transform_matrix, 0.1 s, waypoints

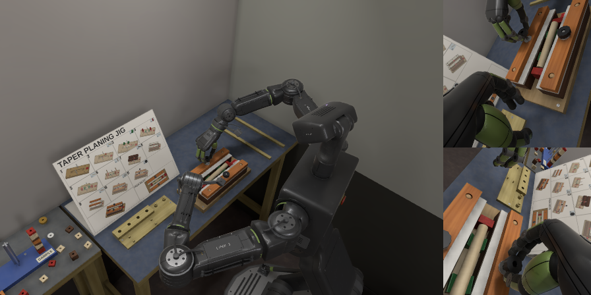R 499 -92 117, 0 -2 -100, 33 94 -2, 22, tips 15 27 125, 24 64 126, 7 64 125, -10 43 56, -22 42 51. L 422 124 138, 0 0 -100, -64 77 0, 37, tips 15 -21 124, 24 -72 126, 6 -73 125, -10 -40 66, -22 -39 59. Base. Camera -57 835 1204, 34 -64 -68, -85 -52 7
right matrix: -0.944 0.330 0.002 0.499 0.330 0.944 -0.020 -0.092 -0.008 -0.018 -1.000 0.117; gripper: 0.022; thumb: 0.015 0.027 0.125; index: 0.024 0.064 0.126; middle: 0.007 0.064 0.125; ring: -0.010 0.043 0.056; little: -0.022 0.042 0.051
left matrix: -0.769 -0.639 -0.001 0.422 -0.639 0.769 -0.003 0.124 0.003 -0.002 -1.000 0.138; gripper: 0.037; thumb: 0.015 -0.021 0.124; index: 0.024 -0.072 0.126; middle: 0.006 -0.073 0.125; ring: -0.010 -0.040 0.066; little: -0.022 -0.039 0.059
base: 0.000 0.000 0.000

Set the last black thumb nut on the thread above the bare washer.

right matrix: -0.944 0.330 -0.010 0.499 0.330 0.944 -0.015 -0.092 0.005 -0.018 -1.000 0.109; gripper: 0.008; thumb: 0.016 0.037 0.122; index: 0.023 0.056 0.124; middle: 0.006 0.062 0.124; little: -0.021 0.041 0.051
left matrix: -0.769 -0.639 -0.001 0.423 -0.639 0.769 -0.002 0.124 0.002 -0.001 -1.000 0.138; thumb: 0.015 -0.020 0.124; index: 0.024 -0.073 0.126; middle: 0.006 -0.072 0.125; little: -0.021 -0.039 0.059
base: 0.000 0.000 -0.001
